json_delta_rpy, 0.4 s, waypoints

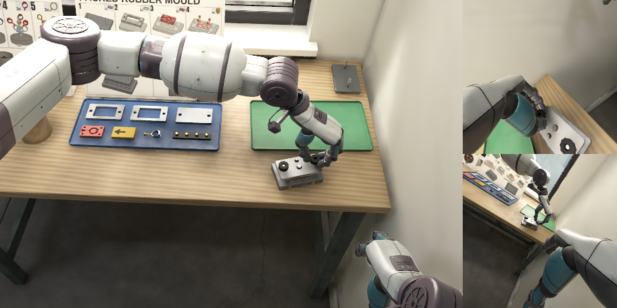R 738 198 176, 0 0 -100, 14 99 0, 119, tips 21 -14 152, 30 130 154, 6 130 155. L 719 575 67, -1 1 -100, -98 19 1, 14, tips 22 -41 153, 33 -77 154, 8 -76 153. Base. Camera 475 -55 916, 3 61 -79, 100 -4 1

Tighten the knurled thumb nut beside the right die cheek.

{"right": {"position": {"x": 0.0, "y": 0.3, "z": -0.3}, "thumb": {"thumb_x": -0.1, "thumb_y": 0.1, "thumb_z": 0.0}, "index": {"index_x": 0.1, "index_y": -0.1, "index_z": 0.0}, "middle": {"middle_x": -0.1, "middle_y": -0.1, "middle_z": 0.0}}, "left": {"position": {"x": 2.2, "y": 1.4, "z": 1.0}, "rotation": {"roll": -0.9, "pitch": -0.3, "yaw": -31.6}, "grip": 0.00, "thumb": {"thumb_x": -2.0, "thumb_y": -11.2, "thumb_z": -4.0}, "index": {"index_x": -1.0, "index_y": 6.0, "index_z": -1.7}, "middle": {"middle_x": 0.5, "middle_y": 3.2, "middle_z": -1.0}}, "base": {"forward": 0.1, "left": 0.0, "turn_left": 0.0}}
